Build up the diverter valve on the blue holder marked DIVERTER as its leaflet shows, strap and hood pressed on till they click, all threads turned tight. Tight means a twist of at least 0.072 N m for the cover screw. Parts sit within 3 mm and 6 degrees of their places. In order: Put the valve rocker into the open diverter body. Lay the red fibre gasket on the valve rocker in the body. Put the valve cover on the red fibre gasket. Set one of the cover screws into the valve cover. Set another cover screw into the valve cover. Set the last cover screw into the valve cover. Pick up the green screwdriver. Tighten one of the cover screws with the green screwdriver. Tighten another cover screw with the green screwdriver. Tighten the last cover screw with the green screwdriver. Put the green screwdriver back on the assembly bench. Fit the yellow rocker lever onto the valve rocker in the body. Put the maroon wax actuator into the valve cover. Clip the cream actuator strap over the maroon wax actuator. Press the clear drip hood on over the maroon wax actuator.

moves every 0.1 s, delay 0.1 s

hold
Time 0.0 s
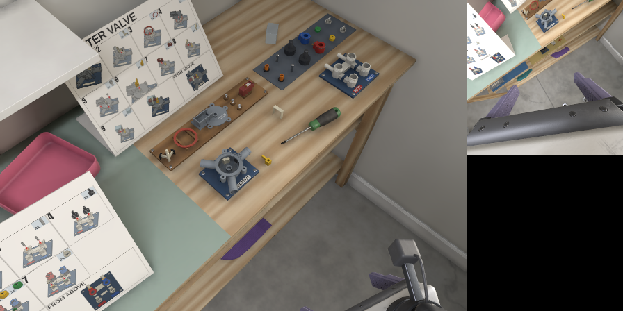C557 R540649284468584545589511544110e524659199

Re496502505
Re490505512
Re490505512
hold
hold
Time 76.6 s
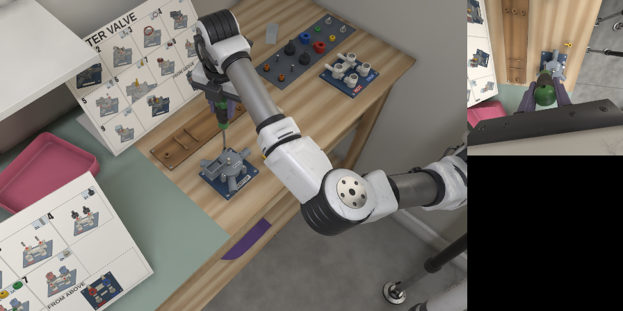C557 R496680394502600502581499441031e543645321

R499506502500560499500e497505504
R499507501501560499500e499500502
R499507501501560498500e499501502
R500507502500560499500
R500506503500560499500e497505504
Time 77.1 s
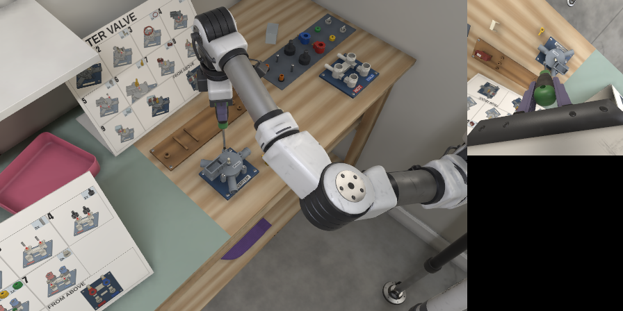C557 R496680395503600500487500401031e542645323

R500507502500560498500e500499502
R501507501501549498500
R501506501500527499500
hold
R500506500
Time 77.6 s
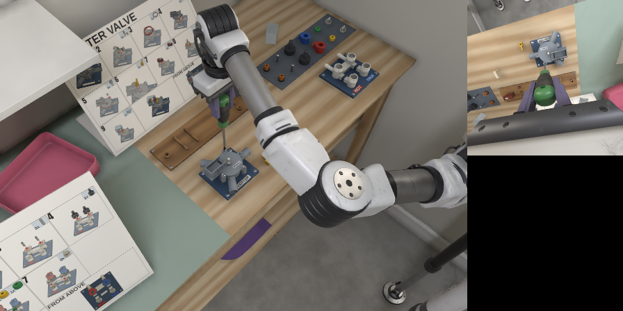C557 R496680396502600498429500430031e542645324

hold
R500504500
R500499500
R500496500500489499500
R500495499500466499500
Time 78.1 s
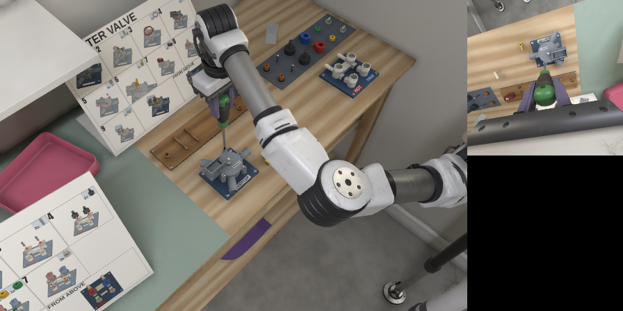C557 R496679395503600498433500426031e542644324

R500497498500448500500
R499499498500441501500
R499500498500441500500e507487495
R500500499500441500500
R500499498499440500500
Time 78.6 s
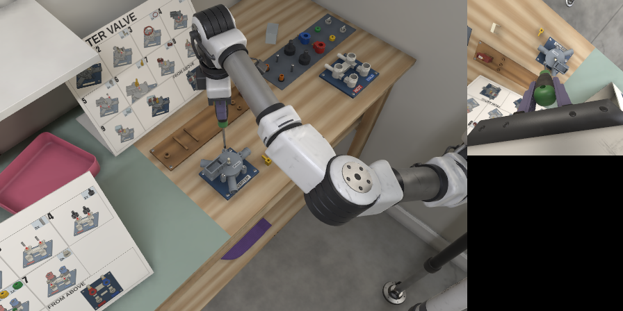C557 R496679395504600501527500404031e544639322

R501499498499440500500
R501500499499440501500e504494496
R501500500500440501500
R501500500500440500500e501502496
R502500499500440500500e500502497
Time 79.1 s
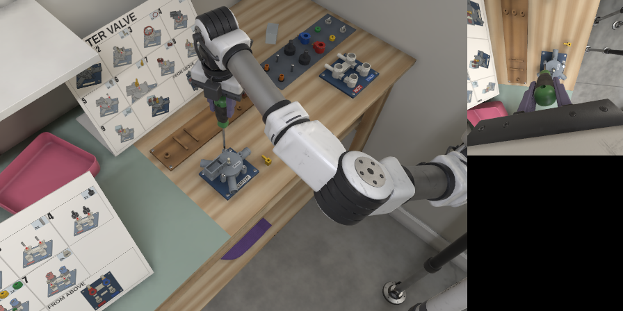C557 R496678394502600503598499479031e547635321

R502500500499440500500e499504498
R501499500499440501500e501499499
R501500501499440501500e501499500
R501500500499440500500e500500500
R501500501500440500500
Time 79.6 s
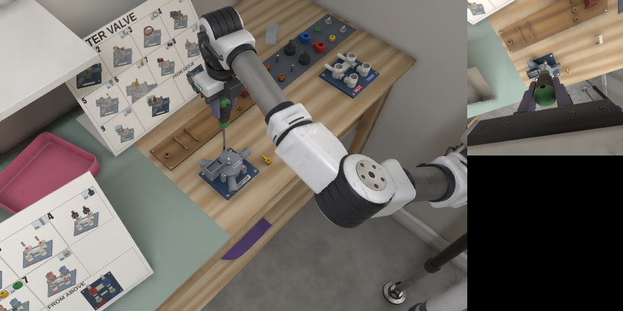C557 R497678394499600501565499576031e547636320

R501500502500440501500e499500502
R501500501499440501500
R500500502499441500500e497503504
R499499501499440500500e498500504
R499500501500440501500e499498504
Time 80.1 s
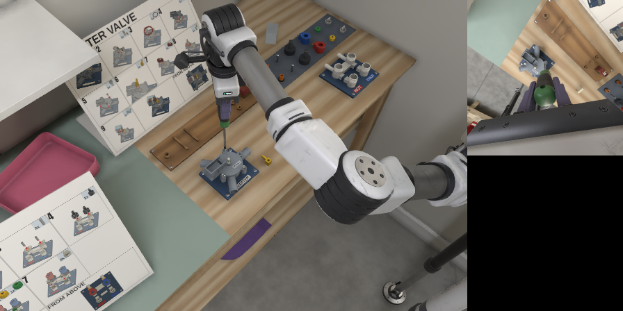C557 R497678395499600499463501593031e546635322

R500500501500451501500e498503502
R500500501500474500500
hold
R500500500499499500500
hold
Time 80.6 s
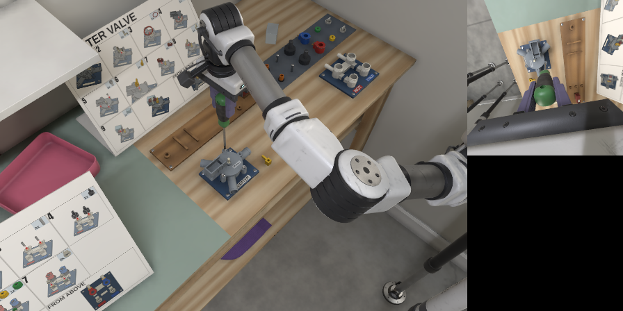C557 R497679395500600498426501568031e546636323

R500499500500500500500
R500501500
R500503501
R500505501
R500505501
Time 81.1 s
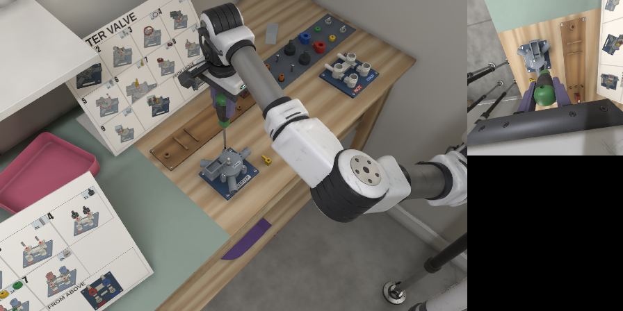C557 R497679396499600498426501568031e545636323

R501505500500511499500
R501504499500533499500
R501504499500552499500
R500504498500559498500
R500504498501560498500
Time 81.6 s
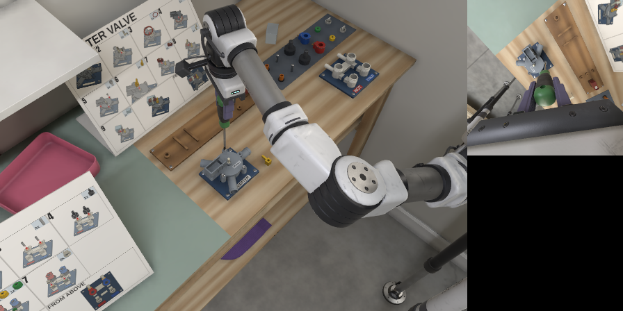C557 R497680395498600499480500598031e544640321

R500504498501561499500
R500504498500561499500
R499505498500561499500
R499505498500560499500e499505498
R499505499500560499500e499504499
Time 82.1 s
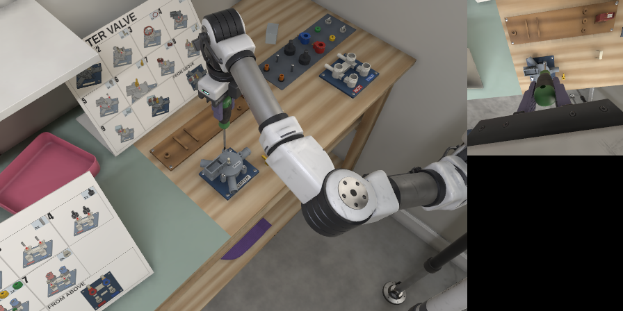C557 R497680394499600502577499564031e543646320

R499505500500561499500e498506501
R498505500500561499500e499500502
R498505500500561499500e499501502
R498505500500561499500e498503503
R498505501500561499500e499499504
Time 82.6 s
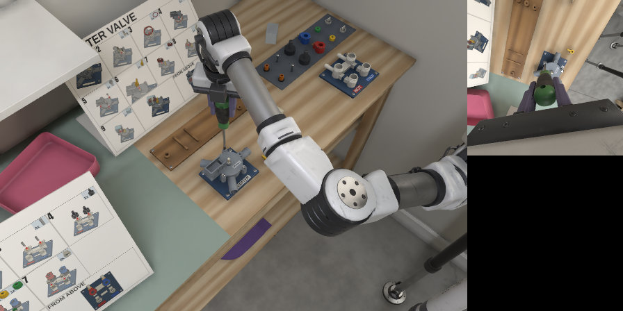C557 R496680394502600502592499462031e542646321

R498505501500560499500e499501503
R499505501501560499500e498501504
R499505501501561499500e499499503
R500505502500561499500e499501503
R500505502500561499500e497506504
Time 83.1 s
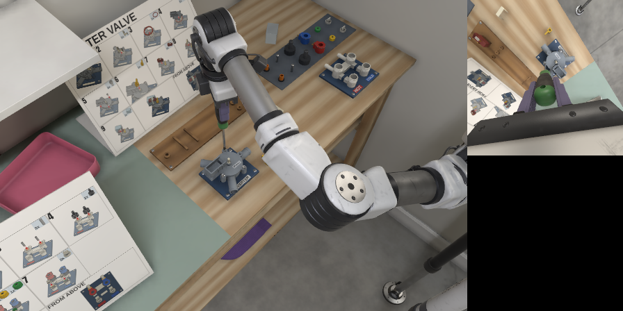C557 R496680395503600500510500400031e542645323

R500505502500561499500e499500503
R500505501501561499500e500499500
R501503501501549499500
R500498501500527499500
R500495501500498499500
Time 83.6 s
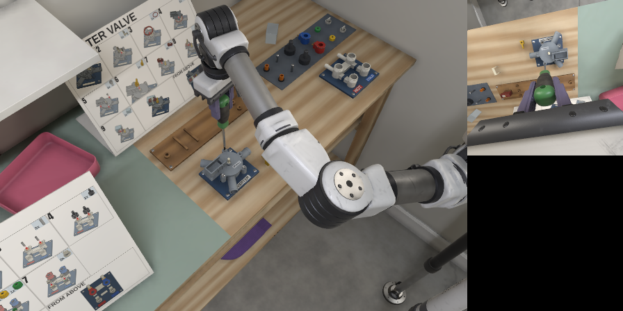C557 R496680395503600498430501429031e542645324

R500495500500468500500
R500497498499448500500
R499499498499441500500
R499500498500441500500
R500500499500441501500
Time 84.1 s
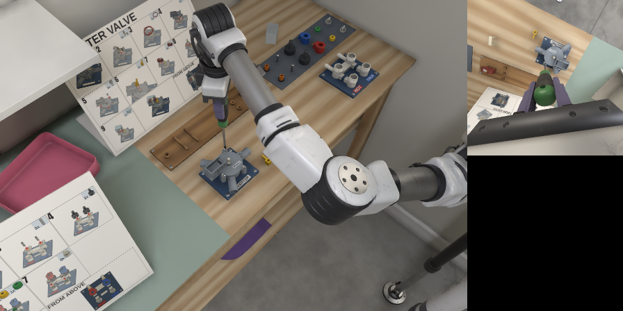C557 R495678395504600500506500400031e543641323

R501500499499440501500
R501500499499440500500
R501499499500440500500
R501500499500440501500e506492495
R501500499500440501500e502499496
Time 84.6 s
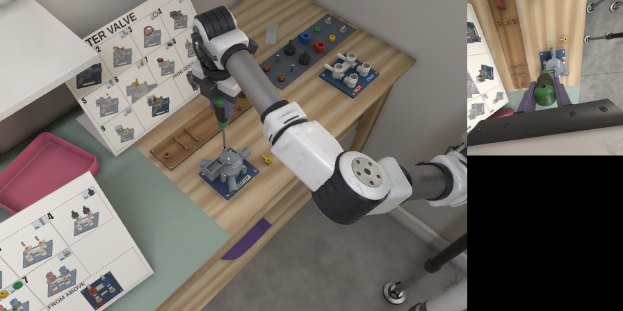C557 R496678395502600502591499458031e546635321

R501500499500440500500e501501496
R501500500500440500500e499502498
R502499501499440500500e500500500
R502500501499440500500e499502500
R501500501499440501500
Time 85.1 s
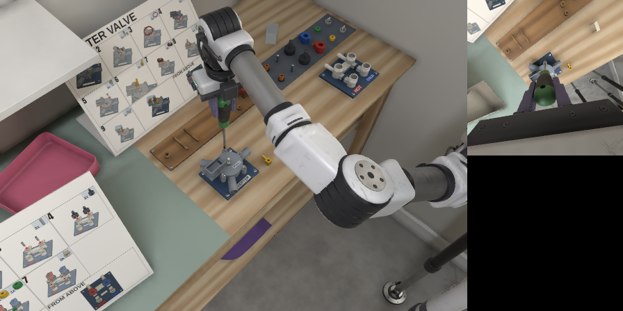C557 R497678395500600502579499561031e547636320

R501500501499440501500e499501501
R501499501500440501500
R500500502500441500500e501497503
R500500501499440500500e500497505
R500499502499440500500e497504504
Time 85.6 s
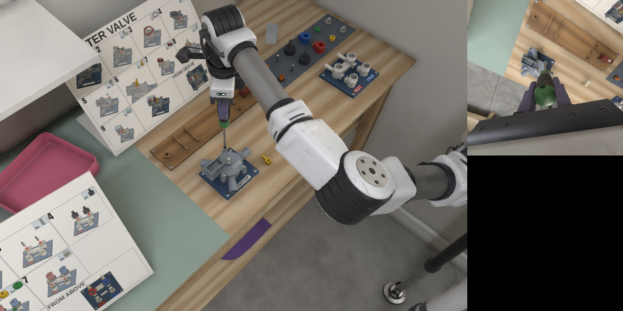C557 R497679395499600500484500599031e547635322

R499499501499440501500
R499500501500451501500
R500500501500474500500
R500500500500492500500
hold
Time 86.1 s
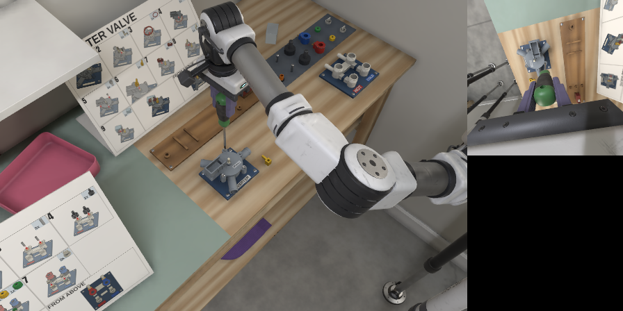C557 R497678396500600498426501568031e547633323

hold
R501502500
R501505500
R500506500
R500505500500504499500
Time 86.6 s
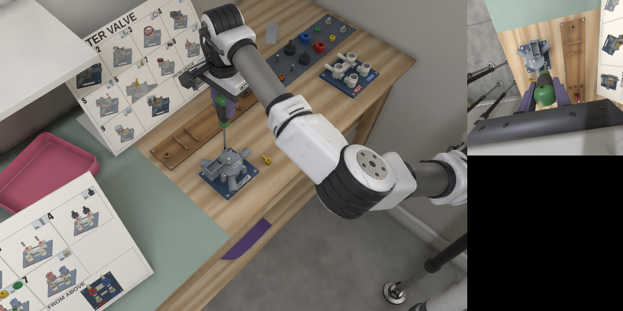C557 R497680396499600498426500568031e547633322

R501504499500524499500
R501505499500546499500
R501505498500557498500
R500505498500560498500
R500505498500561499500
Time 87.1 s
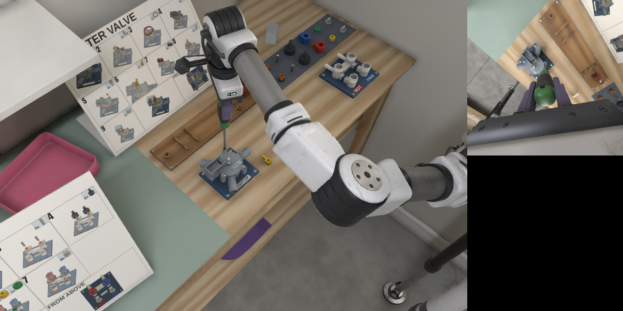C557 R497680395498600500492500600031e545638321

R500505498500561499500
R499505498500560499500
R499505498500560498500e494519499
R498505499500561499500
R498505499500561499500e498505500
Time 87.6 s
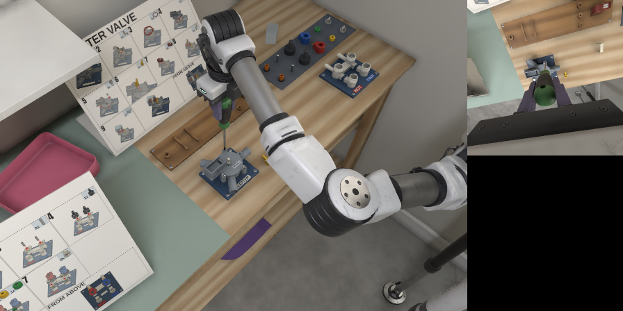C557 R497680394499600502585499553031e543646320

R498505499500561499500e499501501
R498505500500561499500e499505500
R498505500500561499500e499500503
R498505500500560499500e499499503
R499505501500560499500e498503503
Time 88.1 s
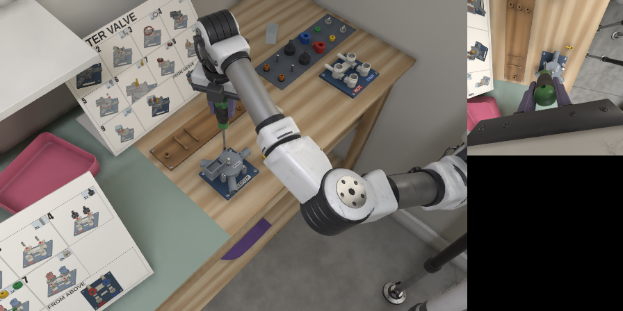C557 R496680394502600502587499450031e543645321

R499505501500561499500e499499504
R499505501500561499500e499501503
R499505501501560499500e497506503
R499505502500561499500e499499504
R500505502500561499500e500498503
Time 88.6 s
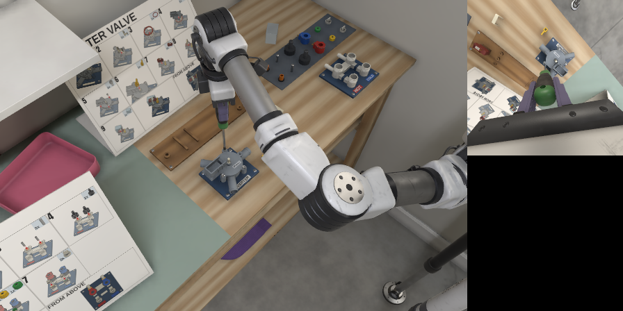C557 R496680395503600500497500400031e542645323

R500505502500561499500e498504503
R500504501501557499500
R500500501501537499500
R500496500500510499500
R500495500500479500500
